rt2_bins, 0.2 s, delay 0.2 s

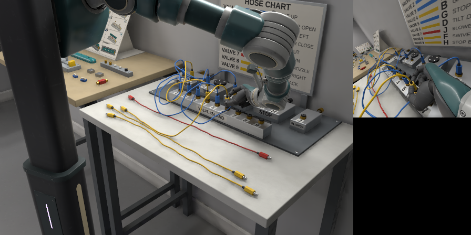R 419 -295 72, -9 83 -55, 99 13 4, 1, tips 18 36 106, 21 58 108, 6 45 62, -10 43 55, -22 41 51. Base. Camera -656 -643 600, 79 39 -46, 43 -90 -2

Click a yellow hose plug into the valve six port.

0 127 128 124 128 128 128 255 127 125 130 127 131 131 128 128 128 128 128 128 128 128 128 128 128 128
